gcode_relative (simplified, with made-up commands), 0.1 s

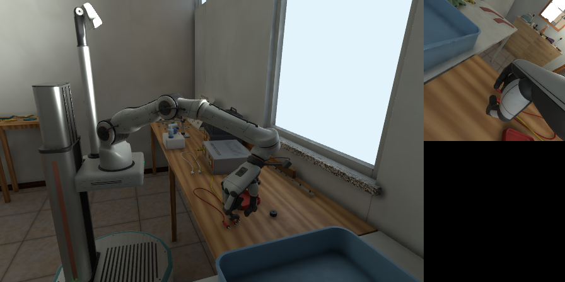R 530 -512 840, 2 -8 -100, -96 -29 0, 10, tips 24 44 155, 25 89 156, 9 61 105, -14 57 94, -30 56 85. Base. Camera 241 -1221 1358, 23 93 -30, 97 -24 2

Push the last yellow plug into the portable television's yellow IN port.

G91 G1 X4.8 Y-1.2 Z-7.1 A-0.5 B-0.2 C-2.6 S9.7
